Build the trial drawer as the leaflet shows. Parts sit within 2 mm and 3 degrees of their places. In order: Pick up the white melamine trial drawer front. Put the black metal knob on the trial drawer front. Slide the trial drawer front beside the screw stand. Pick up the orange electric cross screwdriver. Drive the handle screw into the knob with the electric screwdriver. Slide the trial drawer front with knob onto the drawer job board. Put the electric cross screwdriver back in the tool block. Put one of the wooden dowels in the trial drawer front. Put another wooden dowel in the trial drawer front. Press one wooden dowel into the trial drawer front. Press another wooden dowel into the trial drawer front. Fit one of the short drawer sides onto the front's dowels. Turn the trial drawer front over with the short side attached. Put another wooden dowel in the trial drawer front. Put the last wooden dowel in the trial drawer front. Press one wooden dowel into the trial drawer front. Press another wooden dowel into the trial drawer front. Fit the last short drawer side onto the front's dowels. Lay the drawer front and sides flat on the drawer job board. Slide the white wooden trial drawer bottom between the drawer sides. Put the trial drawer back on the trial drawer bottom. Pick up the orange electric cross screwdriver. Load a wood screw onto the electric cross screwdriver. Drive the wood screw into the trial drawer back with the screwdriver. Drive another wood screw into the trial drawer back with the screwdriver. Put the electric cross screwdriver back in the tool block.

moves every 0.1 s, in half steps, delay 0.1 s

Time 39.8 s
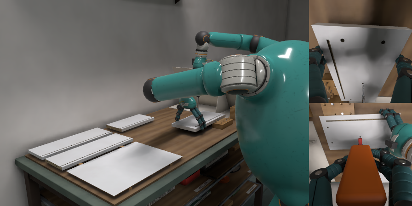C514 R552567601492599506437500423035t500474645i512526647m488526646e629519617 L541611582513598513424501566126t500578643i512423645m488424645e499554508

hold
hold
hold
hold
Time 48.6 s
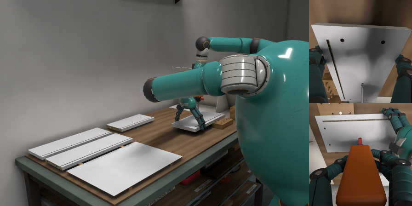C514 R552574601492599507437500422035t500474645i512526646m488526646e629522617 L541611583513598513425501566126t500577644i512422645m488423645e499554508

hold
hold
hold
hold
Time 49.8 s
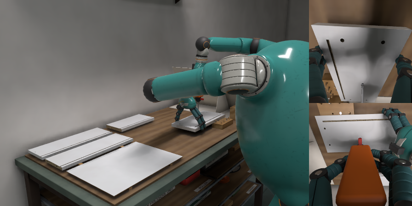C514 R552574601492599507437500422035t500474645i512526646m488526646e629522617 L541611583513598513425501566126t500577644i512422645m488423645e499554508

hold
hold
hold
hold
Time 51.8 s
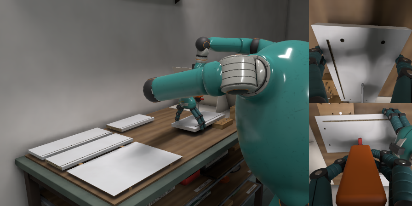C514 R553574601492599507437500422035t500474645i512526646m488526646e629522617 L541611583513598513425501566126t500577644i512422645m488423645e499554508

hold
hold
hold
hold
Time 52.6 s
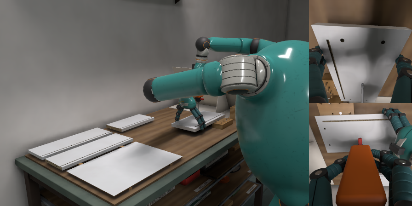C514 R552574601492599507437500422035t500474645i512526646m488526646e629523617 L541611583513598513425501566126t500577644i512422645m488423645e499554508

hold
hold
hold
R500508500
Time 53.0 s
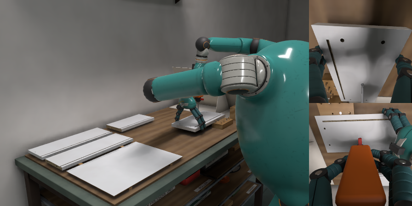C514 R552574601492599507437500422035t500474645i512526646m488526646e629523617 L541611583513598513425501566126t500577644i512422645m488423645e499554508

hold
hold
hold
hold
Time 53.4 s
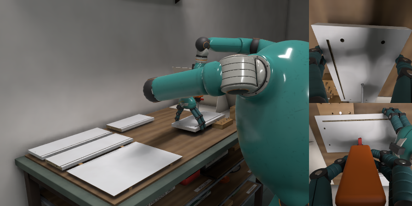C514 R552574601492599507437500422035t500473645i512526646m488526646e629523617 L541611583513598513425501566126t500577644i512422645m488423645e499554508

hold
R500508500
hold
R502510500
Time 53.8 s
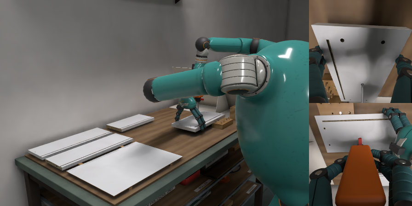C514 R552574601492599507437500422035t500473645i512526646m488526646e629523617 L541611583513598513425501566126t500577644i512422645m488423645e499554508

hold
hold
hold
R500510500
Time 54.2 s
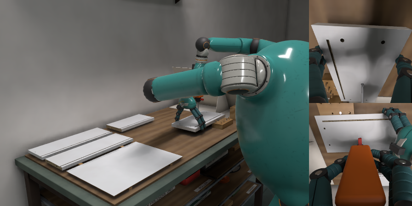C514 R552574601492599507437500422035t500473645i512526646m488526646e629523617 L541611583513598513425501566126t500577644i512422645m488423645e499554508

hold
hold
hold
R502512500
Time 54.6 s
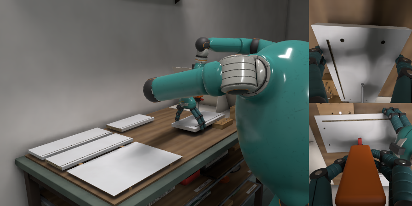C514 R552574601492599507437500422035t500473645i512526646m488526646e629523617 L541611583513598513425501566126t500577644i512422645m488423645e499554508

hold
hold
R500512502
hold
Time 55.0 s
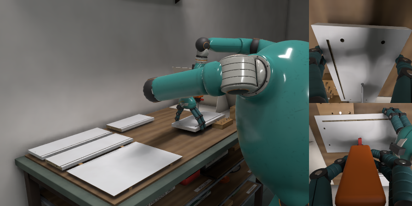C514 R552574601492599507437500422035t500473645i512526646m488526646e629523618 L541611583513598513425501566126t500577644i512422645m488423645e499554508

hold
hold
hold
R502514500
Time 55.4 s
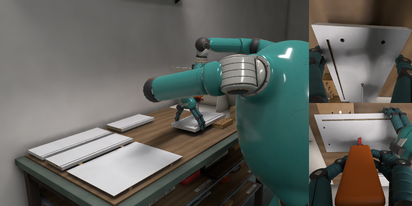C514 R552575602492599507437500422035t500473645i512526646m488526646e629523617 L540611583513598513425501566126t500577644i512422645m488423645e499554508

hold
hold
hold
hold
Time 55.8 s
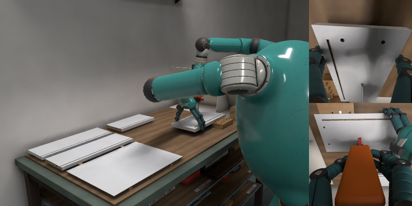C514 R552575602491599507438500422035t500473645i512526646m488526646e629523617 L540611583513598513425501566126t500577644i512422645m488423645e499554508

L500498502502498500500
R502516500 Lt500486505i500509503m500511504
hold
L500500502
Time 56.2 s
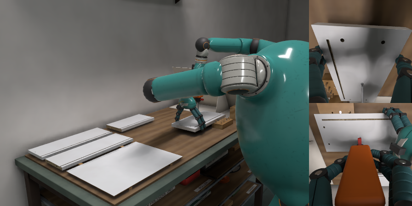C514 R552575601491599507438500422035t500473645i512526646m488526646e629523617 L541611583513598514425501566126t500577644i512422645m488423645e499554508

hold
hold
hold
hold
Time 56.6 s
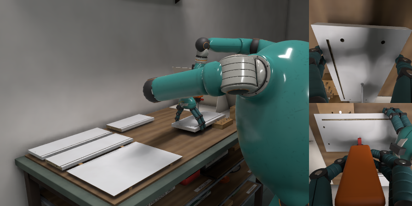C514 R552575601491599507438500422035t500473645i512526646m488526646e629523617 L540611583513598514425501566126t500577644i512422644m488423645e499554508

hold
hold
hold
hold
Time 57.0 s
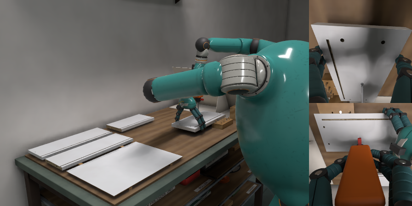C514 R552575601491599507438500422035t500473645i512526646m488526646e629523617 L541611583513598514425501566126t500577644i512422644m488423645e499554508

hold
hold
hold
hold
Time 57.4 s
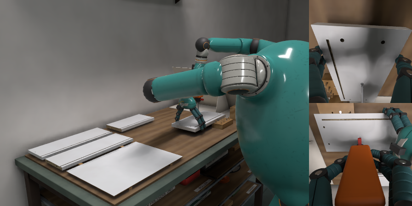C514 R552575601491599507438500422035t500473645i512526646m488526646e629523617 L541611583513598514425501566126t500577644i512422644m488423645e499554508

hold
hold
hold
hold
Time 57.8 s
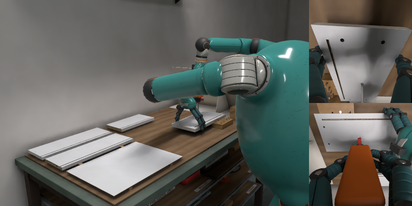C514 R552575601491599507438500422035t500473645i512526646m488526646e629523617 L541611583513598514425501566126t500577644i512422644m488423645e499554508

Li500510504
hold
hold
hold
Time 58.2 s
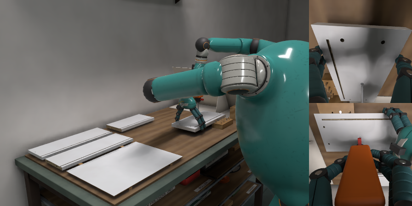C514 R552575601491599507438500422035t500473645i512525646m488526646e629523617 L541611583513598514425501566126t500577644i512422644m488423645e499554508

hold
hold
hold
hold
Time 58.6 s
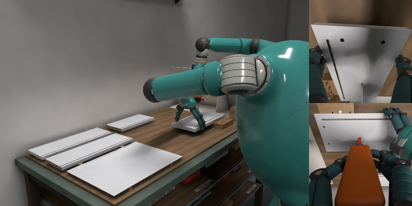C514 R552575601491599507438500422035t500473645i512526646m488526646e629523617 L541611583513598514425501566126t500577644i512422644m488423645e499554508

hold
hold
hold
R502500500t500533486i500473490m500472489
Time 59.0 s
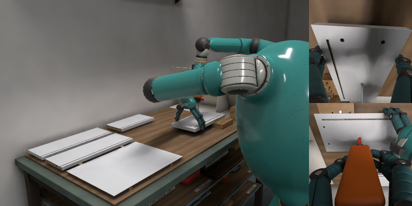C514 R552575601491599507438500422035t500473645i512525646m488526646e629523617 L541611583513598514425501566126t500577644i512422644m488423645e499554508

R502482500
R500452502
R506430501500502502500
R539440507
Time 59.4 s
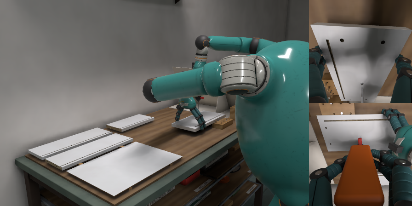C514 R552570602492599506437500422035t500473645i512526646m488526646e629521617 L541611583513598514425501566126t500577644i512422644m488423645e499554508

R575464514e576476506
R594484518500500502500e599486506
R601494517e608490500 L498500500
R601500517500500500500 L482500499
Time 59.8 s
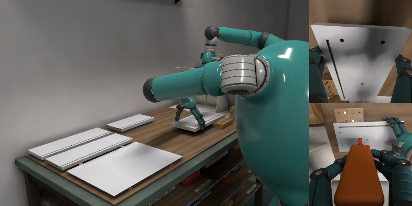C514 R566561604490599507437499423035t500473645i512526646m488526646e643516618 L540611583513598514425501566126t500577644i512422644m488423645e499554508

R600498519 L464500497
R600500521500500500500 L455502490
R599498526 L455500481
R592498540 L454502471
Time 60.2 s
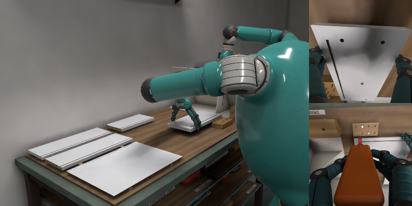C514 R589561609490599507437499423035t500473645i512526646m488526646e668514614 L534611582513598514425501566126t500577644i512422644m488423645e496553505

R584500552 L456502463
R573500566500500500500 L455502459
R566500573 L455500459
R550510560 L455500459498500500500
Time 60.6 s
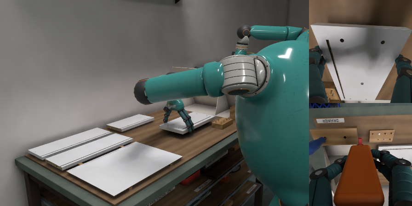C514 R607561620489599508437499422035t500473645i512526646m488526646e687511605 L524611575513598514424500565126t500577644i512422644m488423645e490553496

R533518541 L456498461498500502500
R516514521 L460496466495500503500t500487505i500511505
L464494473493500505500
L471490480491498506500
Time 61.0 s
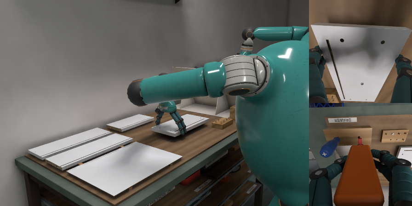C514 R615564630489599507437499422035t500473645i512526646m488526646e692510601 L515610567512599513424500566126t500577644i512422644m488423645e486552487

L473490483490498508500
L475488483490500508500
L475488483490500508500
L473486483490498508500
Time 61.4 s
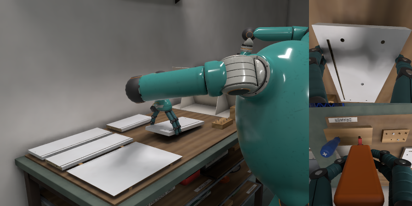C514 R615564630489599508437499423035t500473645i512526646m488526646e692510601 L508608562506600506424501565126t500578644i512422645m488423645e485548486

L475488483490498508500
L485492491
L494498497498500502500
hold
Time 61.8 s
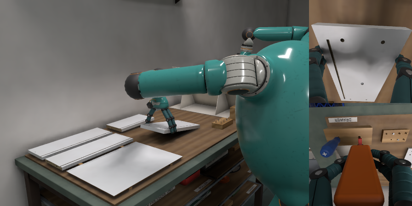C514 R615564630489599508437499422035t500473645i512526646m488526646e692510601 L503606559501600500424501565126t500578644i512422645m488423645e484546486

hold
hold
hold
hold
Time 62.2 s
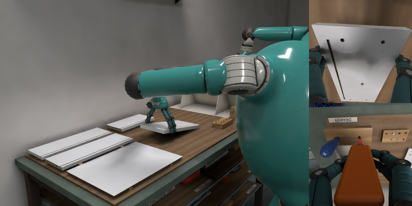C514 R615564630489599508437499422035t500473645i512526646m488526646e692510601 L503606559500600499424501565126t500578644i512422645m488423645e484546487

R499510506498500498500
R498522510499500496500
R499528506
R500528500
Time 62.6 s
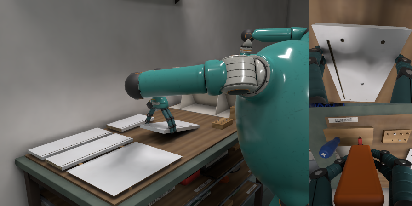C514 R615567631491599507437500422035t500473645i512526646m488526646e691511602 L503606559500600500424501565126t500578644i512422645m488423645e484546487

R500536498
R500546500
R500550500
R500546498
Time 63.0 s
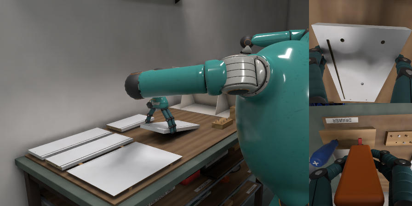C514 R615575631491599507437500423035t500473645i512526646m488526646e691513603 L503606559500600500424501565126t500578644i512422645m488423645e484546487

R500532498
R500518500t500525491i500479493m500478493
R500508500t500509498i500492498m500492498
Rt500499500i500501500m500501500
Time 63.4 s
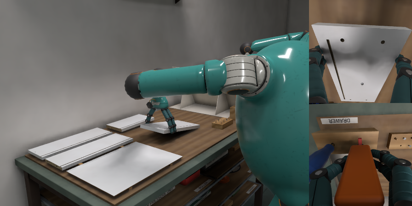C514 R615583631491599507437500423035t500473645i512526646m488526646e690514603 L503606559500600500424501565126t500578644i512422645m488423645e484546487

Rt500498500i500502500m500502500
Rt500497500i500503500m500503500
Rt500497500i500504500m500504500
Rt500492500i500508500m500508500
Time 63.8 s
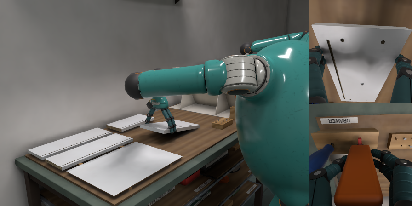C514 R615583631491599507437500423041t500470645i512528646m488528646e690514603 L503606559500600500424501565126t500578644i512422645m488423645e484546487

Rt500494500
Ri500505500
hold
hold
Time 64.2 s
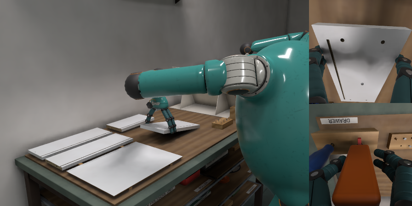C514 R615583631491599507437500423054t500464645i512535646m488535646e690514603 L503606559500600500424501565126t500578644i512422645m488423645e484546487

hold
hold
R500462500
R500426500
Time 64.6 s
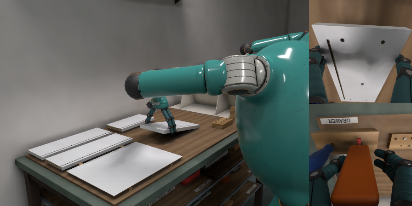C514 R615583631491599507437500423055t500463645i512536646m488536646e690514603 L503606559500600500424501565126t500578644i512422645m488423645e484546487

R500410500
R496414497498502498500t500504500i500496500m500496500
R479430482t500512500i500488500m500488500
R459448460497500495500t500512500e463498524
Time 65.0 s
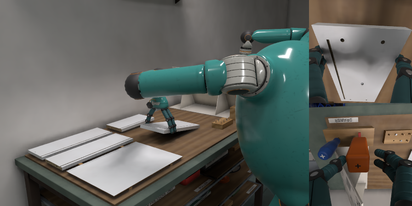C514 R615565631492599507436500423054t500464645i512535646m488535646e691511602 L503606559500600500424501565126t500578644i512422645m488423645e484546487

R442470440495502493500t500498500i500488500m500488500e443500534
R432492428493502493500i500488500m500488500
R428508428493502493500t500503499i500499500m500499500
R428518430493502493500t500511498i500500499m500500499
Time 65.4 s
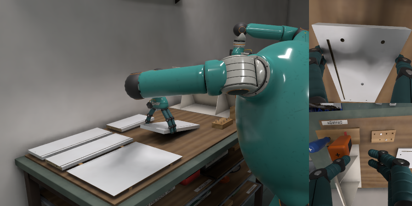C514 R603558619496600504436500424036t500468646i512522646m488522647e679512609 L503606559500600499424501565126t500578644i512422645m488423645e484546487

R432542441495502495500t500508500i500496500m500496500
R440566452t500511500i500496500m500495500 Lt500487505i500511504m500512505
R450582464498500500500t500505501m500496501e444530518
R454588471i500497500m500497500
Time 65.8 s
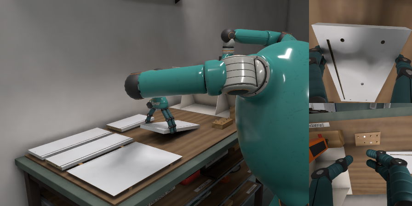C514 R589567605500600501435501424024t500477645i512518646m488518647e662517617 L503606559500600500424501565126t500578644i512422645m488423645e484546487

R456592476t500499500i500500501m500499500
R456594476t500503499i500497500m500496499
R456592476t500503500i500499500m500499500 L500500500
R459586478t500503499i500498499m500498499
